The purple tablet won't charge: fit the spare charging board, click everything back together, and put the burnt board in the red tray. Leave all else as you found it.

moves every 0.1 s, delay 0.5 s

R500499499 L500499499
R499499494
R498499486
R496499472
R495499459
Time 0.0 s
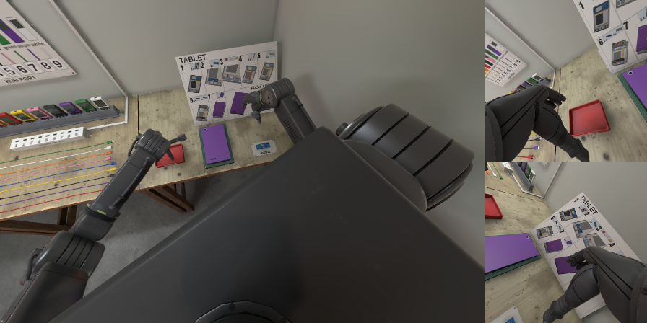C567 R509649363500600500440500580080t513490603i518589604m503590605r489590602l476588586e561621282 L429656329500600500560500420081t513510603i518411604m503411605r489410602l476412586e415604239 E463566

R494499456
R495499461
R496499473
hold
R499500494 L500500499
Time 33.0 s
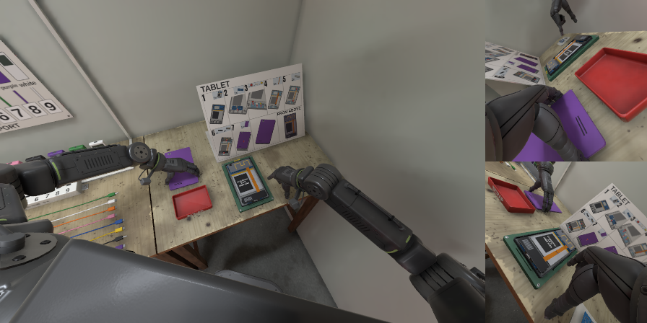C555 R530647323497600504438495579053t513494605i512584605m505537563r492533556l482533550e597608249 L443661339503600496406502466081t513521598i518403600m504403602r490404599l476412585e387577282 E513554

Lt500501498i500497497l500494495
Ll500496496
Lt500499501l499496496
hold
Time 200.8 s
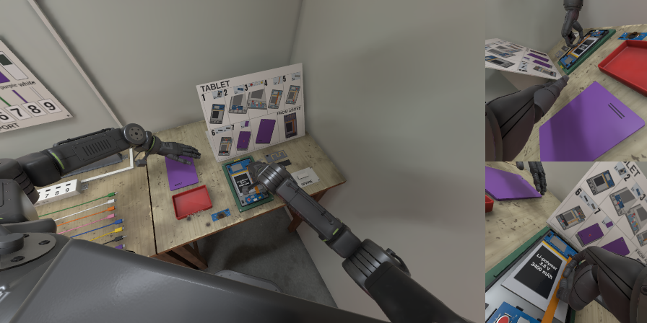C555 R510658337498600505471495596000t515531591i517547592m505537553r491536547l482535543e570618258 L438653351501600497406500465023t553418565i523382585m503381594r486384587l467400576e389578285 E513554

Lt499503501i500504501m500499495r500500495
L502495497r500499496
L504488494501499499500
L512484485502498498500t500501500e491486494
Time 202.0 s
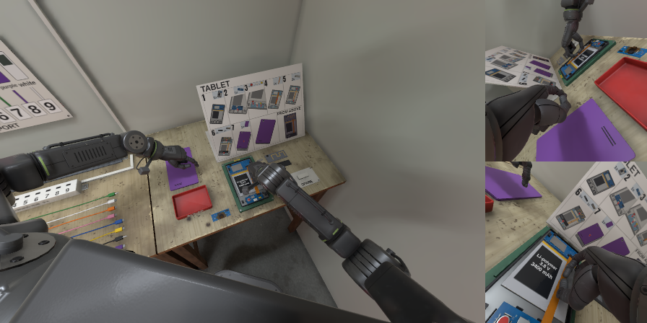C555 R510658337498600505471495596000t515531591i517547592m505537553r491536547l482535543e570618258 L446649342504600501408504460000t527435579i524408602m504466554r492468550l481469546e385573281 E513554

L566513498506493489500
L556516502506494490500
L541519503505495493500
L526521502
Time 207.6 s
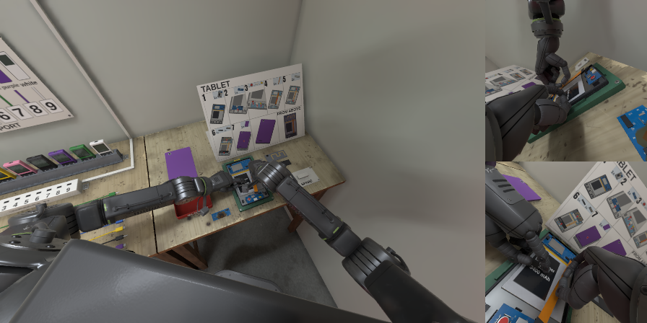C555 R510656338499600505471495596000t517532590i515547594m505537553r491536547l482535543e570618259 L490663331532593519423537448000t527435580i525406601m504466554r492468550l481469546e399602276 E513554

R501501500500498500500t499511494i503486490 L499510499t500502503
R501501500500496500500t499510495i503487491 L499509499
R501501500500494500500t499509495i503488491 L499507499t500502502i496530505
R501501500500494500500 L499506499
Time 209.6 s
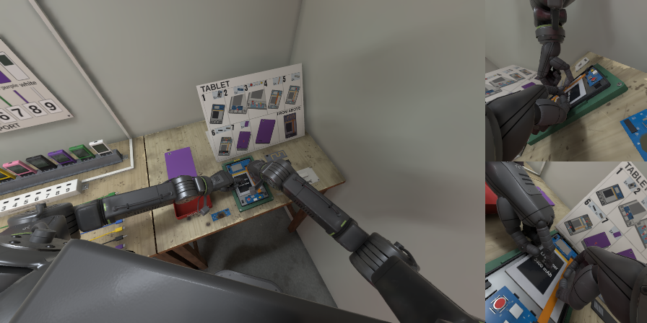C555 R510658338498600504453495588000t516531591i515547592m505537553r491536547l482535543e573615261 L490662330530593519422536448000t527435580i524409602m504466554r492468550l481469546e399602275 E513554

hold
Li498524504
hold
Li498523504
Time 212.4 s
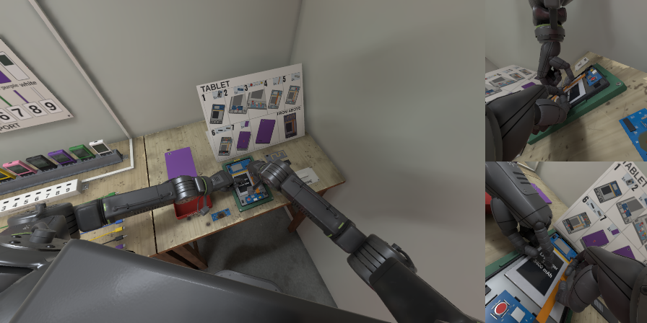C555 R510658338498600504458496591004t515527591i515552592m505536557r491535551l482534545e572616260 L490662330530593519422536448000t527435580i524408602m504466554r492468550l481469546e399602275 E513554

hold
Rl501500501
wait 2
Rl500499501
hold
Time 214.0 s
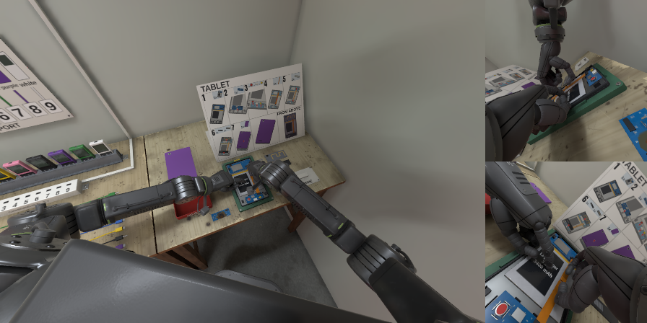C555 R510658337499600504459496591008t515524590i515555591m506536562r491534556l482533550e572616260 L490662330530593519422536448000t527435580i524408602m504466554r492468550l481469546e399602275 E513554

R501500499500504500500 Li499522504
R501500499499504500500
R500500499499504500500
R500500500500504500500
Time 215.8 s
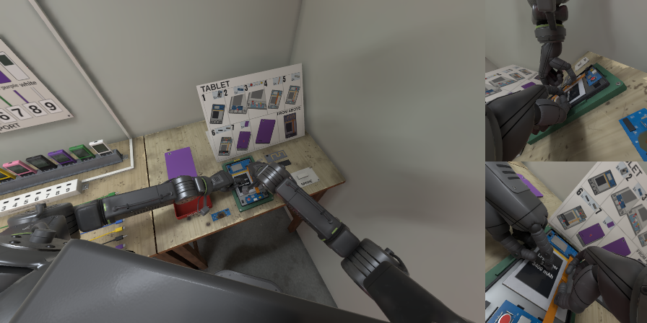C555 R510659337499600504470496595009t515524590i515555591m506536562r491534556l482533550e569618259 L490662330530593519422536448000t527435580i524408602m504466554r492468550l481469546e399602275 E513554

R500500499500498500500i499500501
R500500499500498500500t499500501
R500501500500498500500
R501501500500498500500
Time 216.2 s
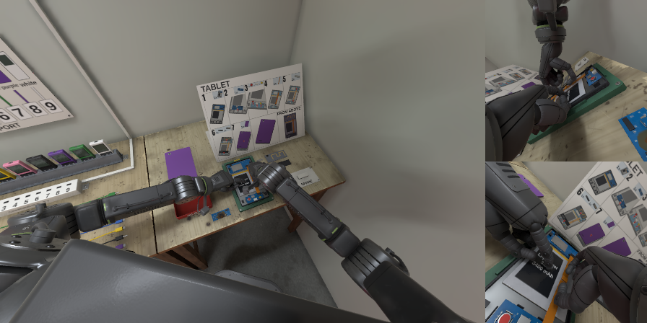C555 R510659337499600504469496595009t515524590i515555591m506536562r491534556l482533550e570618259 L490662330530593519422536448000t527435580i524407602m504466554r492468550l481469546e399602275 E513554

R501501500500498500500
R501501500500498500500 Li498523504
hold
hold
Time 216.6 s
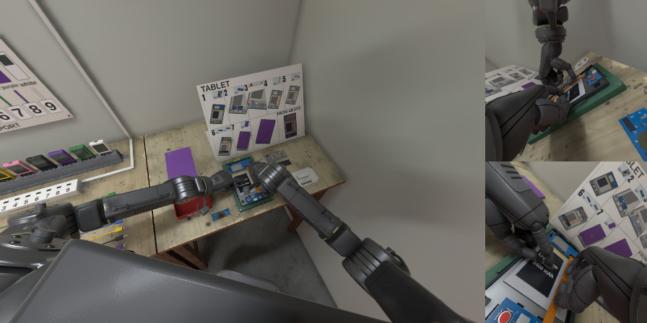C555 R510658337499600504467496594009t514524590i514555592m506536562r491534556l482533550e570617259 L490662330530593519422536448000t527435580i524407602m504466554r492468550l481469546e399602275 E513554

hold
Rt501500500
Ri500500499
hold
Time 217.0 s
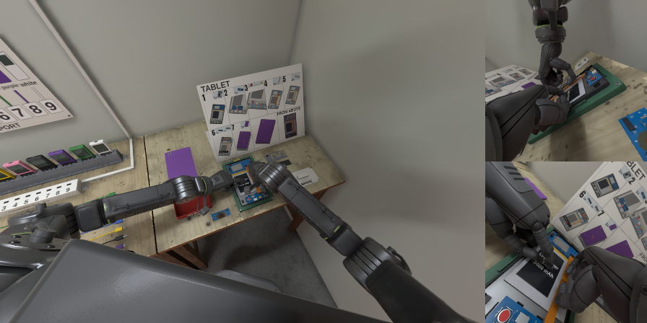C555 R510658337499600504465496594009t514524591i514555592m506536562r491534556l482533550e570617259 L490662330530593519422536448000t527435580i524407602m504466554r492468550l481469546e399602275 E513554

hold
Li498522504
hold
hold
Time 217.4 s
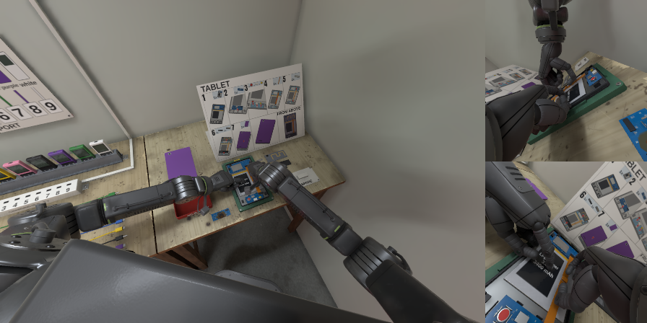C555 R510658337499600504465496593009t514524591i514555592m506536562r491534556l482533550e570617259 L490662330530593519422536448000t527435580i524408602m504466554r492468550l481469546e399602275 E513554

R500500500499500500500
Rt500499500 Li498521504
R500501500498500499500i500500501
R500501500498500499500
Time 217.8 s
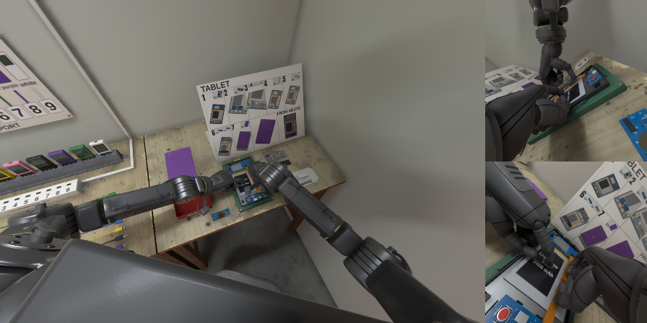C555 R510659337499600504465496593008t515524590i515555591m506536562r491534556l482533550e570617259 L490662330530593519422536448000t527435580i524408602m504466554r492468550l481469546e399602275 E513554

R500501500498500499500
R500501500498500499500 Li498521505
hold
Rt499499501
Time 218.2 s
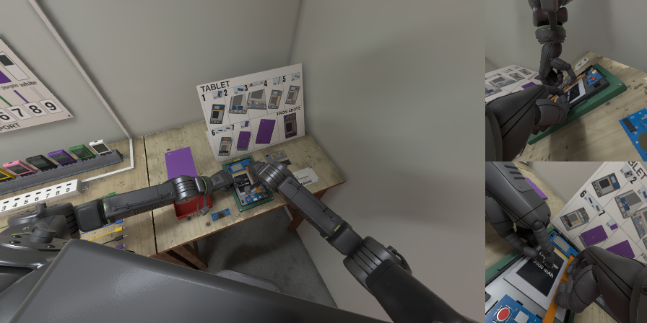C555 R510659337499600502465497593009t515524590i515555591m506536562r491534556l482533550e570617260 L490662330530593519422536448000t527435580i524408602m504466554r492468550l481469546e399602275 E513554

R501501499
Ri499501501
hold
Rt500500501
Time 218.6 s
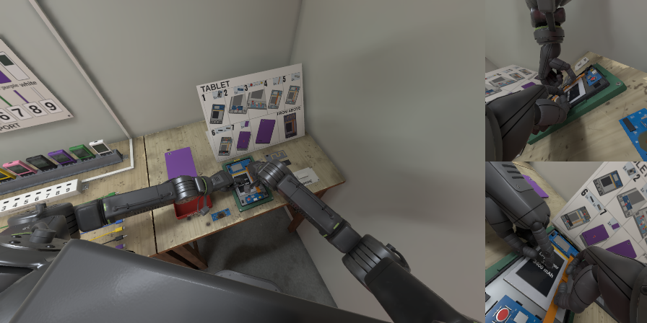C555 R510659338500600500465500593009t515524590i515554591m506536562r491534556l482533550e570617261 L490662330530593519422536448000t527435580i524407602m504466554r492468550l481469546e399602275 E513554

Ri500502501
hold
Li498522504
hold
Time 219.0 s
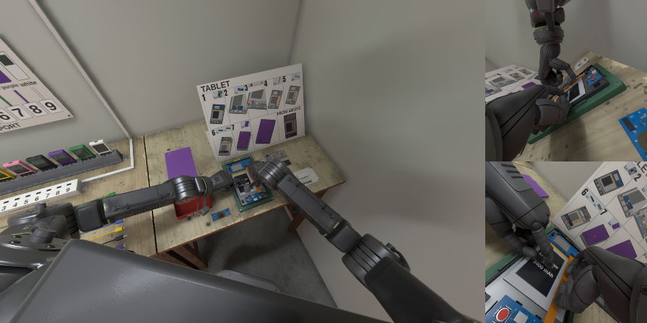C555 R510659337500600500464500593009t514523591i515554591m506536562r491534556l482533550e570616261 L490662330530593519422536448000t527435580i524407602m504466554r492468550l481469546e399602275 E513554

hold
Li498522504
R500501500500501500500t500499500i499502501
R500501500499502500500
hold
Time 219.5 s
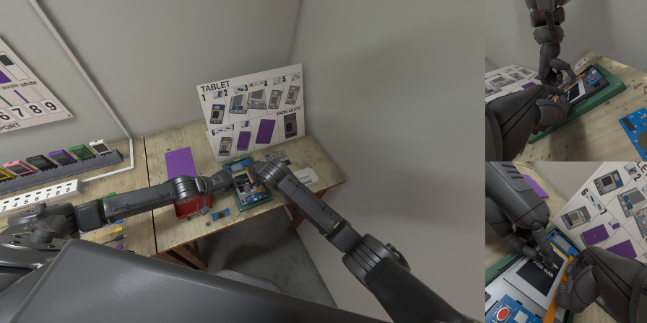C555 R510659337500600500464500593009t514524591i515555592m506536562r491534556l482533550e570616261 L490662330530593519422536448000t527435580i524408602m504466554r492468550l481469546e399602275 E513554

hold
hold
hold
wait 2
R500501499
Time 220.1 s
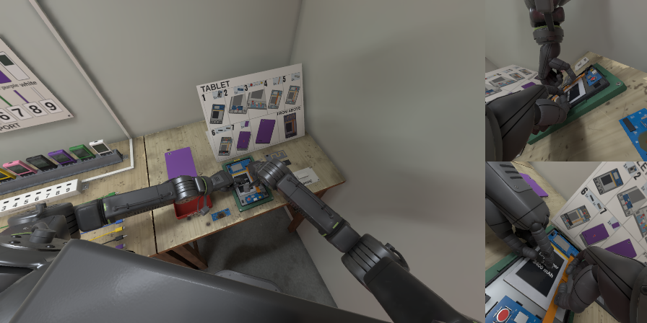C555 R510659337500600499466501594009t514524591i514555592m506536562r491534556l482533550e569617261 L490662330530593519422536448000t527435580i524408602m504466554r492468550l481469546e399602275 E513554

Li498522505
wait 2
R500503500
R500505500t501500500
R500507500
R500508499
R500508499
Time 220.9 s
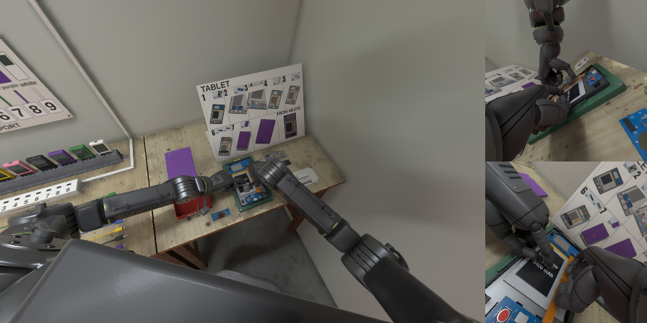C555 R510659337500600499466501594009t514524591i514555592m506536562r491534556l482533550e569617261 L490662330530593519422536448000t527435580i524408602m504466554r492468550l481469546e399602275 E513554

Rt500501500 Li499522504
Ri499501501
R500506500t500504499i500497500m500501499r500500499l501500499
R500501500t501507498i501494498m500500498r500500497l501500498
R500496499t501508498i501493498m500500497
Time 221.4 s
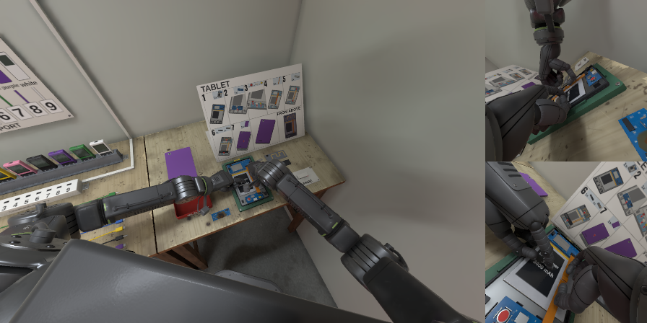C555 R510659338500600500466500594009t515523590i515555591m506536562r491534556l482533550e569617261 L490662331530593519422536448000t527435580i524407602m504466554r492468550l481469546e399602276 E513554

R500490499l501500498
R500485499t499495503i499504503m500500502r500500502l500500501
R501488499t499493503m500500502r500500502
hold
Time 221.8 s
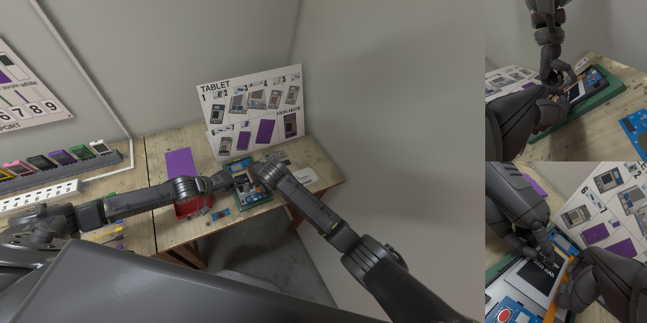C555 R510659338500600500466500594009t515524589i515555590m506536562r491534556l482533550e569617261 L490662331530593519422536448000t527435580i524408602m504466554r492468550l481469546e399602276 E513554

Rm500501502l500500501 Li497522504
R500499500
hold
hold
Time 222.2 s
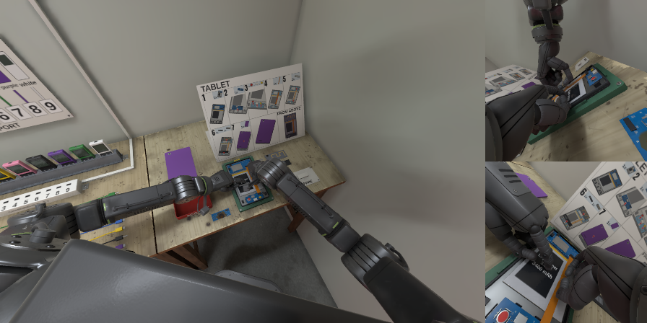C555 R510656337500600499466501594002t515529589i515551590m506536560r491533554l482533548e570616261 L490662330530593519422536448000t527435580i525408602m504466554r492468550l481469546e399602275 E513554

Li498521504
hold
hold
R503497507501500500500e503495506 L497500499
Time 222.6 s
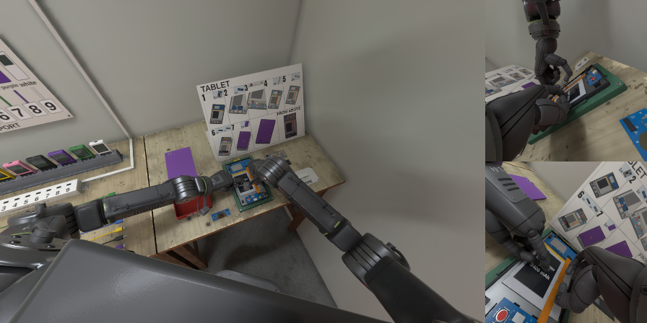C555 R510655337500600499466501594009t514524591i514555592m506537562r491534555l482533550e570616261 L490662330530593519422536448000t527435580i524408602m504466554r492468550l481469546e399602275 E513554

R507494517t500503500i500497500 L497492499
R513493533502498501500t500502499i500498499 L494483498498500505500
R517494547503497501500t501505498i501496498m500500498r500500499l500500499 L489477497498501505500i498518503
R520499555504496502500t500503500i500497500m499500500r500500501l501500500 L475475495496503507500i498513502
R521504555504497502500t500501500i500497500m500500499r500501500 L462475493495505509500i500495500
R517512542t500503499i501495499m500500498r500501498l500501499 L450478495494506511500i501487498
R511517526503499501500t500500501i500499500m500500501r500500501l500500501 L443482499493507511500i502485497
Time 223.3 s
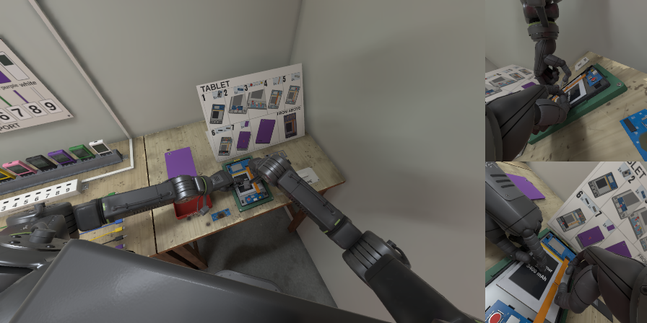C555 R511655339501600500466501594008t514524591i514554592m506537563r491534555l482533550e570615263 L489661330529594519422535448000t527435580i524412603m504466554r492468550l481469546e398602275 E513554

R506515512t500501499i500498499m500500501r500499500l500500501 L440488509493507511500i501489497
Rt500499501i500502501r500500501 L440493521493507510500i501491497
Ri500502501 L443498532494507509500
R501501499 L446501539494507507500
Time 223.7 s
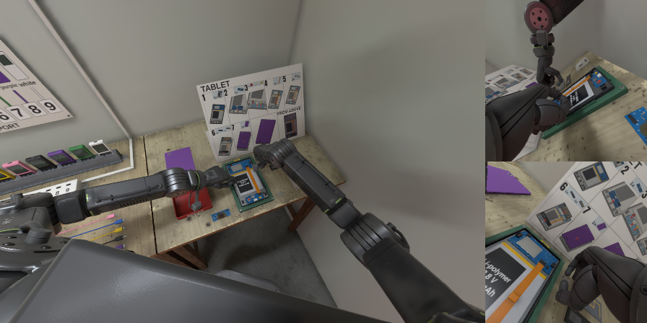C555 R517654356499600502462498593003t515528590i515551591m505537562r491534555l482533550e569609271 L483654328523596515418527449000t527435580i522428606m504466554r492468550l481469546e392592277 E513554

L451504542495507506500i500498500
L456505542496507505500
L464506535497506504500
L474504526498504503500
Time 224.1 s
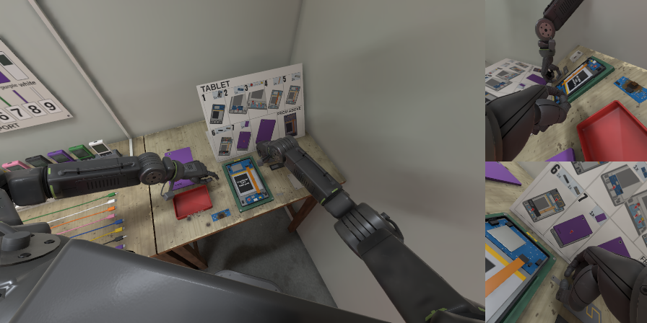C555 R520659363498600504461495592001t515529590i515549591m505537562r492534555l482533550e566606274 L463650330511599506412513454000t527435580i524412603m504466554r492468550l481469546e385574280 E513554

L484502515
hold
hold
hold
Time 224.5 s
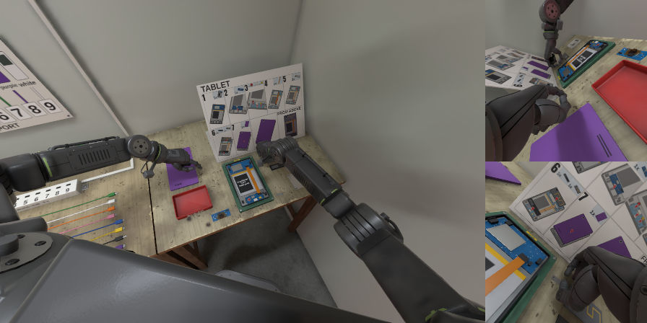C555 R520659363498600505462495592002t515529590i515551592m505537562r492534555l482533550e566606274 L446651344504600499408503461000t527435580i524407602m504466554r492468550l481469546e386573282 E513554

hold
hold
hold
hold
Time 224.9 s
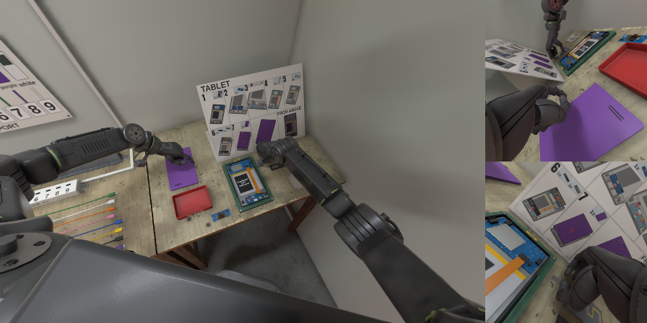C555 R520659362498600505462495592002t515529590i515551592m505537562r492534555l482533550e566607274 L439652351502600497407500464000t527435580i524408602m504466554r492468550l481469546e389576285 E513554

hold
R501499498
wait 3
R501504499
R501509499
R501512499
R500511499
R501507499
L501499499
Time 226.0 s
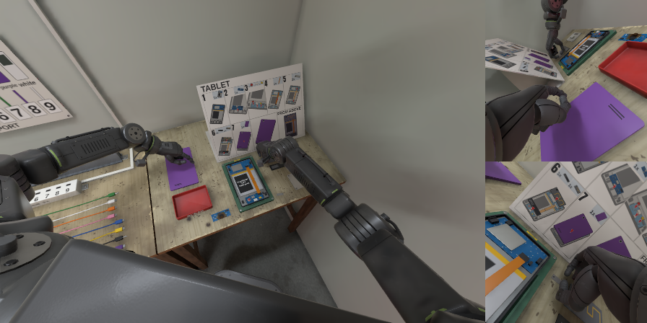C555 R520660362498600505462495592002t515529590i515551592m505537562r492534555l482533550e566607274 L438652351501600497407500464000t527435580i524408602m504466554r492468550l481469546e389576285 E513554

hold
hold
Rt500502500i500497500
Rt500505500i500495500
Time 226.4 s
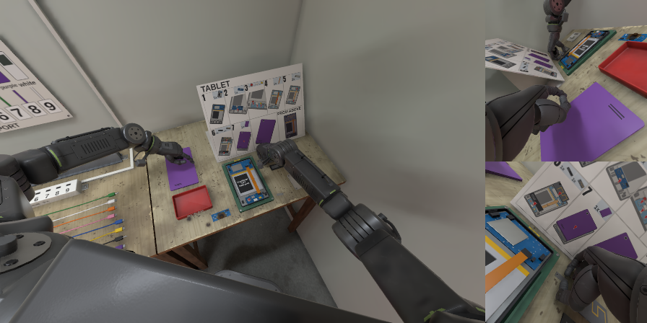C555 R520663362498600505462495592002t515529590i515551592m505537562r492534555l482533550e564607274 L438653351501600497407500464000t527435580i524408602m504466554r492468550l481469546e389576285 E513554

hold
Rt500501501
Rt500501499i500498499l500500499
Rt500504497i501495497m500500498r500500498l500500498
Rt500505497m500500497l501500498
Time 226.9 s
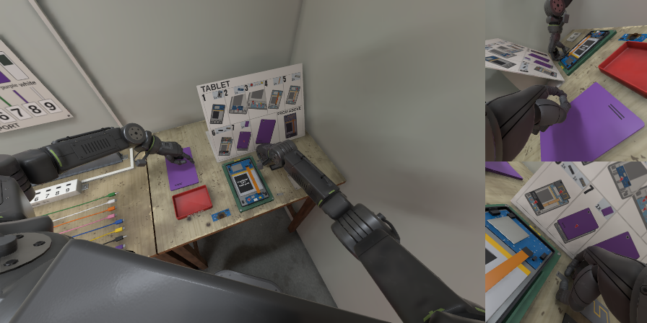C555 R520663363498600505462495592001t515530590i515549591m505537562r492534555l482533550e564607274 L439653351501600497407500464000t527435580i524408602m504466554r492468550l481469546e389576286 E513554

R501501498i501494497r500500498l501500498
Rt501506497m500500497r500500498l501501498
Rr500500498
hold
Rm500500497r500500498l500500498
hold
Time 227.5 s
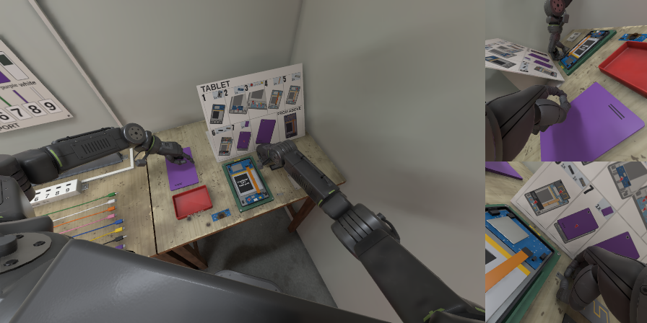C555 R520663363498600505462495592000t515530590i515548591m505537561r492534554l482533549e564607274 L439653351501600497407500464000t527435580i524408602m504466554r492468550l481469546e389576286 E513554

R501498498
R501496498m500500498r500500498l500500498
R501494498
R501492499
Rm500501498r500501498l500501499
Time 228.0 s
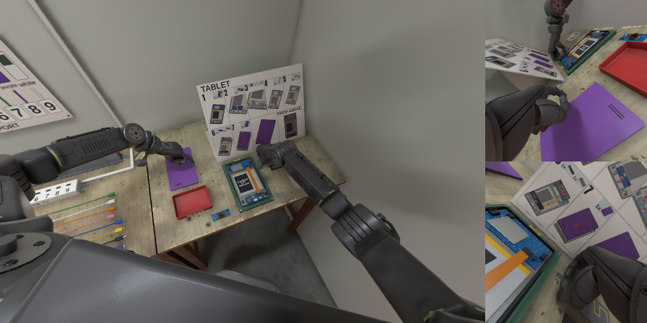C555 R520663363498600505462495592000t515530590i515548591m506537557r492534552l483534546e564607274 L439653351501600497407500464000t527435580i524408602m504466554r492468550l481469546e389576285 E513554

hold
hold
hold
R500492498
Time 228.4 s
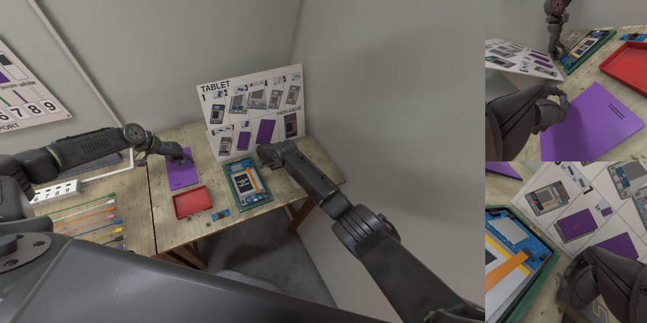C555 R520662362498600505462495592000t515530590i515548592m506537554r492534549l482534544e565607274 L438653351501600497407500464000t527435580i524408602m504466554r492468550l481469546e389576285 E513554

R497486496
R489480490500501500500
R479479482500502500500
R471485476
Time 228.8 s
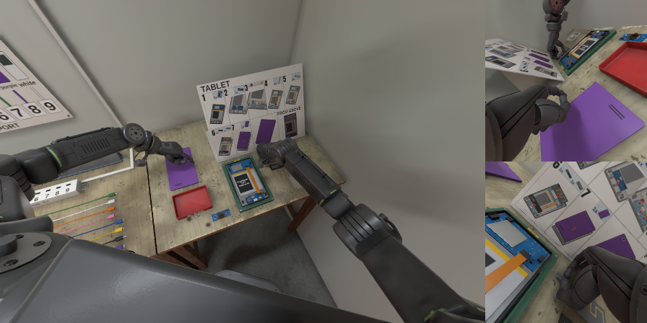C555 R520661362498600505462495592000t515530590i515548592m506538552r492535547l482535543e565607274 L438653351501600497407500464000t527435580i524408602m504466554r492468550l481469546e389576285 E513554

R467494473500502500500
R473503477
R481509484
R491508491
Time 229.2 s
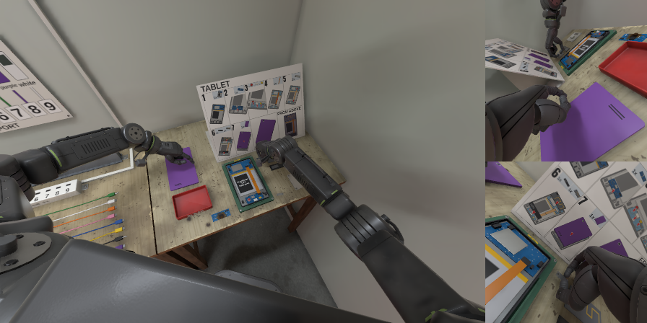C555 R517656360498600505462495593000t515530590i515548592m506538552r492535547l482535543e566608273 L438653351501600497407500464000t527435580i524408602m504466554r492468550l481469546e389576285 E513554

hold
hold
hold
hold
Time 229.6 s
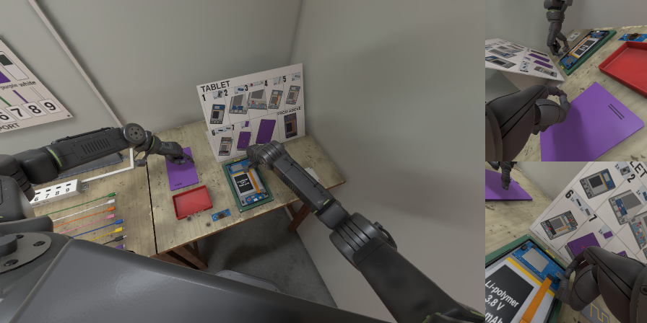C555 R508656353499600505464495593000t515530590i515548592m506538552r492535547l482535543e563611270 L439653351501600497407500464000t527435580i524408602m504466554r492468550l481469546e389576286 E513554

hold
hold
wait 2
R500500499500499500500
hold
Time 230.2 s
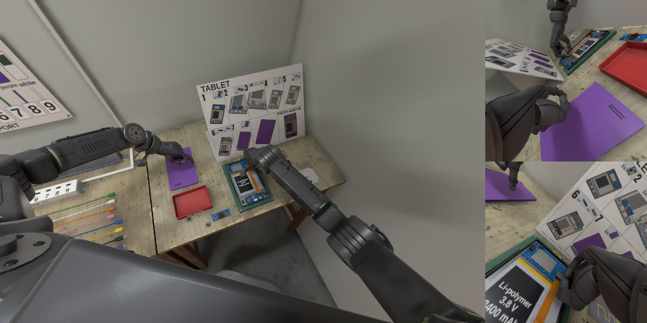C555 R506657352498600505464495593000t515530590i515548592m506538552r492535547l482535543e562612269 L439653351501600497407500464000t527435580i524408602m504466554r492468550l481469546e389576285 E513554

R500502499500498500500
R500502499500498500500
hold
Rt500504498i501495497r500501500
R501500499t500501499i500498499
Rt500499500i500501500r500499500
Rt500498500i500502500r500499500
Rt500498500i500503500
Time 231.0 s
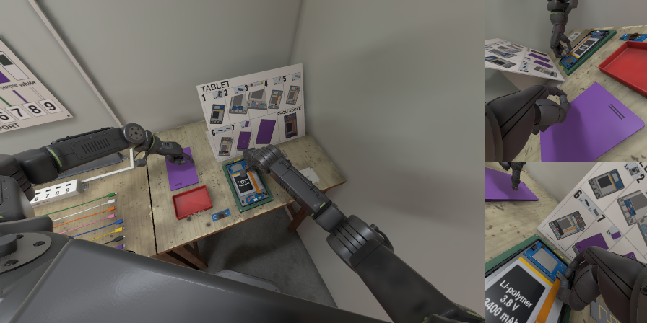C555 R506658352498600504462495592000t515530590i515548592m506538552r492535547l482535543e562612269 L439653351501600497407500464000t527435580i524408602m504466554r492468550l481469546e389576285 E513554

Rt500498500i500503500m500499503r500500502l500499502
Rm500499505r500499505l500499503
hold
Rm500500505l501499504
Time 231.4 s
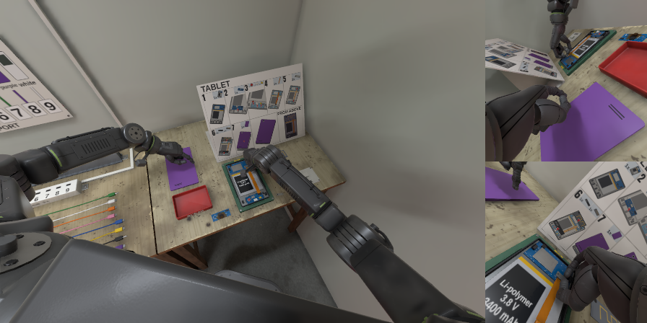C555 R506658352498600504462495592001t515530590i515548592m506538552r492535548l482535543e562612269 L439653351501600497407500464000t527435580i524408602m504466554r492468550l481469546e389576285 E513554

Rm500500505r500500502
Rr500500502l500499503
R500497499m500500503
R500496499r500500502
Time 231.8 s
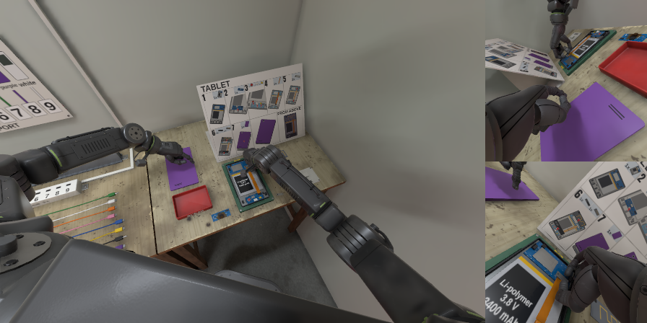C555 R506658352498600504462495592004t515528590i515551592m506537557r492534552l482534546e562612269 L439653351501600497407500464000t527435580i524408602m504466554r492468550l481469546e389576285 E513554

R500496499l500500501
R501497499
hold
hold
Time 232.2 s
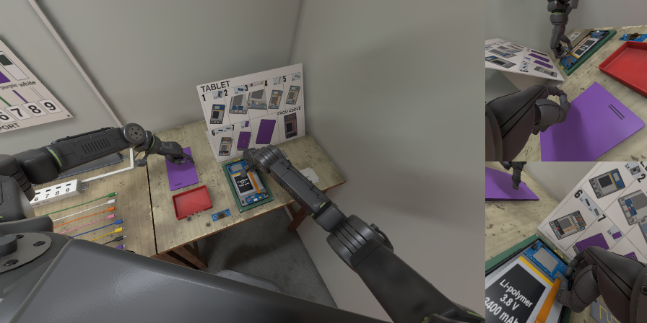C555 R506658352498600504462495592004t515528590i515551592m506537561r492533554l482532549e562612269 L439653351501600497407500464000t527435580i524408602m504466554r492468550l481469546e389576285 E513554

hold
R500499498500501500500t499504500i500495500
R499499498500503500500
hold
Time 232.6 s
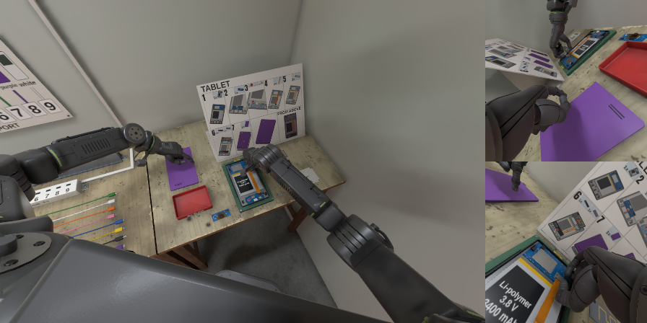C555 R506657352498600504462495592004t515528590i515551592m506537562r492533555l482532550e562611269 L439653351501600497407500464000t527435580i524408602m504466554r492468550l481469546e389576285 E513554

Rt500503501i500495500
Ri501495500
R500500499t501503500
R500503499t500504500
R500505498t500501499i500498499
R501508498t500502498i500497498m500500499r500501499l501501499
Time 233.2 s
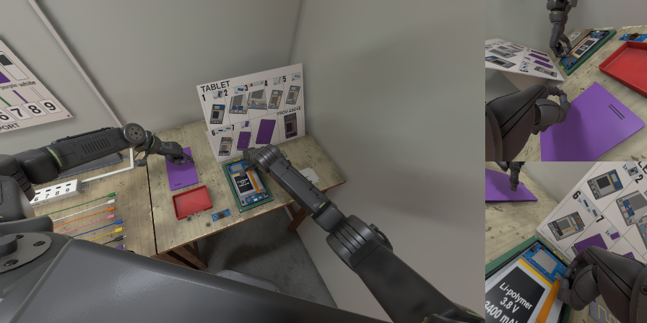C555 R506657352499600504464496593000t514531590i515547592m506537562r492533555l482532550e562612269 L439653351501600497407500464000t527435580i524408602m504466554r492468550l481469546e389576285 E513554

R501508498t501502498m500500497r500500498l501501498
R501508498t501505497i501495497r500500497
Rt501507497i501493497m500500497l500500498
Rm500500497r500500498l500500498
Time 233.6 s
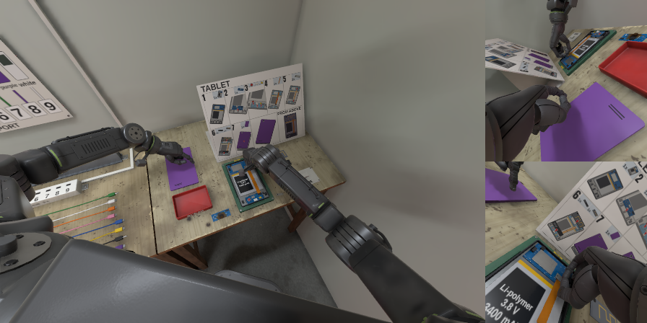C555 R506658352499600504464496593000t514533591i516543592m506537562r492533555l482532550e561612269 L439653351501600497407500464000t527435580i524408602m504466554r492468550l481469546e389576285 E513554

R501505498r500500498l500500498
R501501498m500500497r500500498l500500498e502498502
R501497498i499495498
R501493499t501504499i499497499m499500500l501500500
